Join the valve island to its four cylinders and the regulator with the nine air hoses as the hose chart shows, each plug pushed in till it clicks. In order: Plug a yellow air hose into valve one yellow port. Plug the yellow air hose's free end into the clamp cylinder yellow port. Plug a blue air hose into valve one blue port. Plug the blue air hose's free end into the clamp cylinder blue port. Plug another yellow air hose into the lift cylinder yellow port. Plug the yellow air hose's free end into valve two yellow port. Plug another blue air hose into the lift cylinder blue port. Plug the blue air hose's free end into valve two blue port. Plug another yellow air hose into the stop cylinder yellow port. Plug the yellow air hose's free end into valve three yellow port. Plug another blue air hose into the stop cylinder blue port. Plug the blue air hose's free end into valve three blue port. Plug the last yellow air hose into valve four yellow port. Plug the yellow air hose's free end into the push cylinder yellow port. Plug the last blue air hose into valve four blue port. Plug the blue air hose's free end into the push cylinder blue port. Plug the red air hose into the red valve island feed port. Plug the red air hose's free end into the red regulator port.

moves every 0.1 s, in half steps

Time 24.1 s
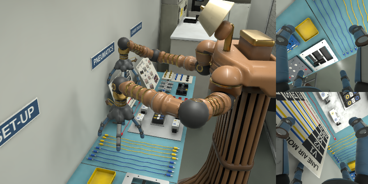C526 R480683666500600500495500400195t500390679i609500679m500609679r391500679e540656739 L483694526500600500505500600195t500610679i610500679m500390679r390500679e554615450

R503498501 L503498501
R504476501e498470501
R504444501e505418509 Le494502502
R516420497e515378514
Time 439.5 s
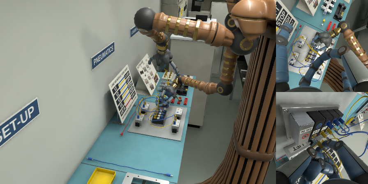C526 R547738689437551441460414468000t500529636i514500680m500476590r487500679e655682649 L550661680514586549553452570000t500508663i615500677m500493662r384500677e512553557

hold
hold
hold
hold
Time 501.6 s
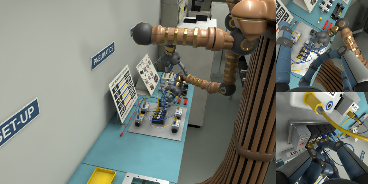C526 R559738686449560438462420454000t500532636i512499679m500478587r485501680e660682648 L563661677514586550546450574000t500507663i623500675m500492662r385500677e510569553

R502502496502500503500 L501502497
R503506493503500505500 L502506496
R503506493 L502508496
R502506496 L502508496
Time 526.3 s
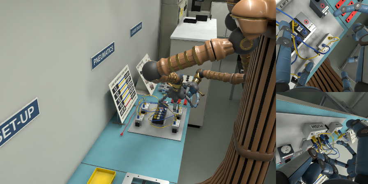C526 R597733696447560440462420453000t500532635i602500679m500477587r398500679e704668663 L577723670512589543524455586151t500616676i623500675m500445679r385500677e523618557

R542452545i501500500 L503414498e476448499
R548446550 L503406498e476444499
R551440551 L502402499e477440500
R547434549 L501402497e479440501
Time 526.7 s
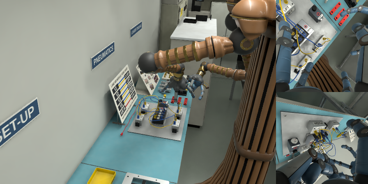C526 R607720707447561441462420453000t500532635i602500679m500477587r398500679e708665666 L578703670512589543524455586151t500616676i623500675m500445679r385500677e517606556

R534424536 L501410497e482442502
R524416523e533472534 L501426497e485450502
R514410510e544462541 L502456496e492470503
R506408501e532470532 Le498490504
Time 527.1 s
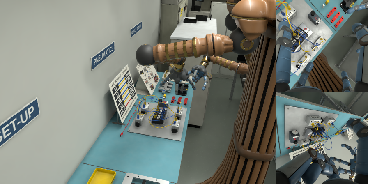C526 R612702712447561441461421453000t500532635i602500679m500477587r398500679e715659672 L577690670512589543524455586151t500616676i623500675m500445679r385500677e514596556

R500414496e514484519
R500428496e519478523
R500458496e517480520
Re506492510 L502498499
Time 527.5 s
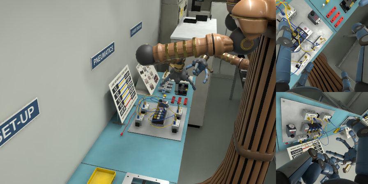C526 R612690712447561441461421453000t500532635i602500679m500477587r398500679e719654677 L577690670512589543524455586151t500616676i623500675m500445679r385500677e514596556

R501498497
hold
Ri493500500r507500500
Ri480500504r520500504
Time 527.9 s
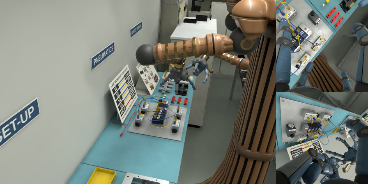C526 R612690712447560440462420453000t500532635i598500679m500477587r402500679e719654677 L578690670512589543524455586151t500616676i623500675m500445679r385500677e514596556

R502498496i480500503r520500503
Ri480500502r520500502
Ri480500501r520500501
Ri481500500r519500500
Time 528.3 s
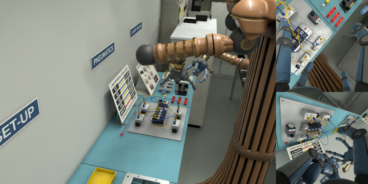C526 R612690712447560440462420453000t500532635i571500683m500477587r429500682e719654677 L578690670512589543524455586151t500616676i623500675m500445679r385500677e514596556

Ri483500500r517500500
Ri484500500r516500500
Ri485500500r514500500
Ri486500499r514500499
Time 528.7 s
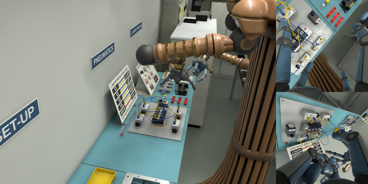C526 R612690712447560440462420453000t500532635i551500682m500477586r448500682e719654677 L578690670512589543524455586151t500616676i623500675m500445679r385500677e514596556

Ri485500498r514500498
Ri486500498r514500498
Ri486500498m500501515r513500498
Ri489500498m500501515r511500498 L499498494t500488503i523500483m500502500r469500480
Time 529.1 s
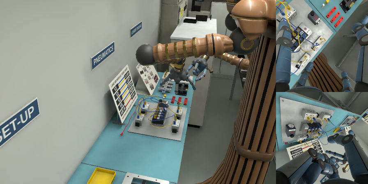C526 R612690712447560440462420453000t500532635i534500680m500477587r465500680e719654677 L577690670512589543524455586150t500615676i624500674m500445679r383500676e514596556

L482498486499508503500t500481503m500508500
Ri497500499 L459498476497516507500t500480502m500512496
L441496466494522509500t500486501m500512493r493500494
Rr501500500 L430494459492528510500t500490500m500510490
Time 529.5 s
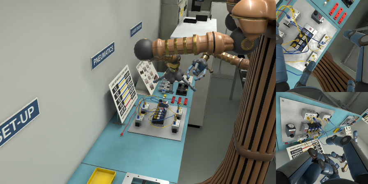C526 R612690712447560440462420453000t500532635i530500679m500477586r470500679e719654677 L568690664513591539537459584113t500592679i645500658m500459673r354500658e512589553

L423496456491532512500t500488500i501500499m500511488
L420496455491532512500t500486500m500511492
L419494454493532511500t500484500m500511495
L419494454493532511500t500486500m500509499
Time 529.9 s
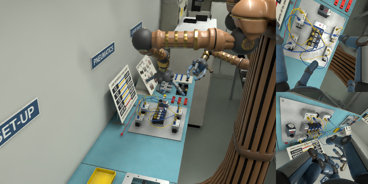C526 R612690712447560440462420453000t500532635i530500679m500477587r470500679e719654677 L550689655513594531560468573081t500573679i645500659m500472663r354500657e509575547

L421496452491532512500t500488500m500506499
L419496454491532512500t500488500m500504500
L420494455491534512500t500488500
R500498493 L419496454492534514500t500488500
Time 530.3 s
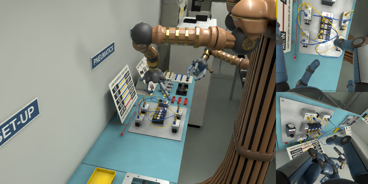C526 R612690712447560440462420453000t500532635i530500679m500476587r470500679e720654677 L531689645510597522580479557061t500558679i644500659m500477663r354500657e509568542

R490498473500502500500 L419496454494532513500t500488500
R479500447500506500500 L422498454493532511500t500488497
R469500423502508499500 L422504454493532511500t500488492
R463498410502508499500 L425510459493534511500t500489489
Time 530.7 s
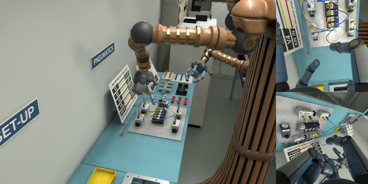C526 R606691700445561443460421455000t500532635i530500679m500477587r470500679e720656669 L514689636507599516593488536044t500541673i644500659m500477663r354500657e508565536

R460498405502508499500 L427520463492534510500t500489488
R460500402501508497500e510500456 L429528469494534509500t500488492
R459502400501508497500e512496462 L431536472493534507500t500490496
R458500399502508499500 L436542476493534507500t500492499
